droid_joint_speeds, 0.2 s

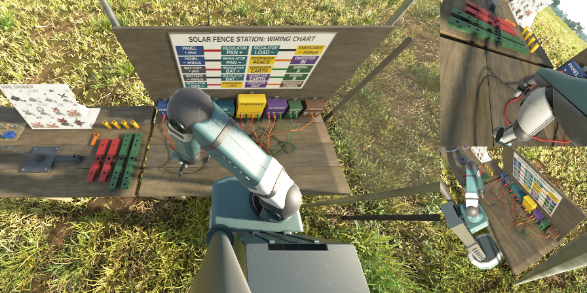R joints -58 48 126 -30 8, 290 403 90, -8 3 -100, 63 78 -3, 44, tips 16 5 123, 15 85 121, 7 44 74. Torso joints 786. Base. Head 0 64. Camera 2 173 896, 44 0 -90, 0 -100 0

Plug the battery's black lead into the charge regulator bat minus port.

[-0.02, -0.13, -0.33, 1.08, -1.35, 0.70, -0.002, 0.035, -0.050, 0.008, -0.033, -0.028, 0.000, 0.000, 0.000, 0.000, 0.000, 0.000, 0.00, 0.00, 0.00]
